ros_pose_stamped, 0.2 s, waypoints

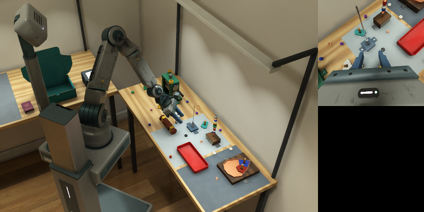R 416 -304 84, 20 -60 -77, -95 -30 -1, 44. Base. Camera -909 -839 1417, 67 34 -66, 45 -89 0
pose: {position: {x: 0.4155, y: -0.3037, z: 0.0838}, orientation: {x: 0.759, y: -0.557, z: 0.273, w: 0.195}}
gripper: {position: 0.0443}
base: {forward: 0.0000, left: 0.0000, turn_left: 0.000}

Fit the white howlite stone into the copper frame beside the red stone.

pose: {position: {x: 0.4462, y: -0.2578, z: 0.0779}, orientation: {x: 0.761, y: -0.557, z: 0.270, w: 0.195}}
base: {forward: 0.0002, left: 0.0000, turn_left: 0.000}
